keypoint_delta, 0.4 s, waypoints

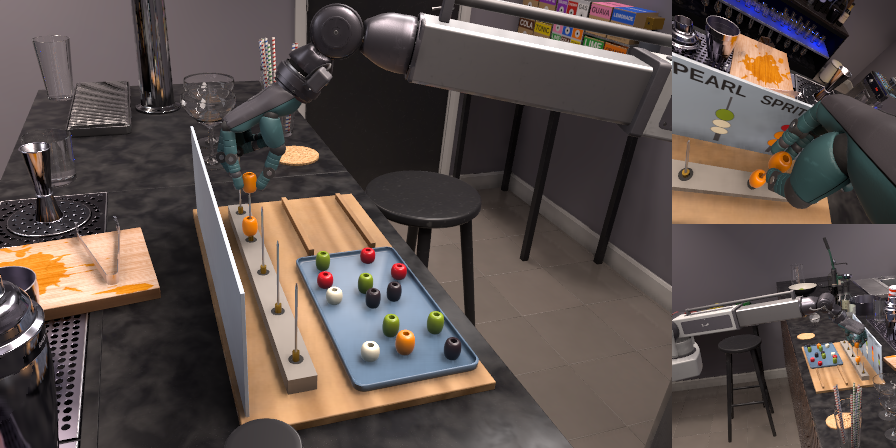R -106 343 769, -1 99 -14, -100 0 5, 14, tips 15 33 122, 23 61 122, 6 63 123, -8 29 67, -17 31 59. Base. Camera 471, 2 47 88, 100 -4 0

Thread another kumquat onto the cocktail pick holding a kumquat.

R500541499486501502514501500t501506498i500497500m500495498r500500499l501500501 B500500500
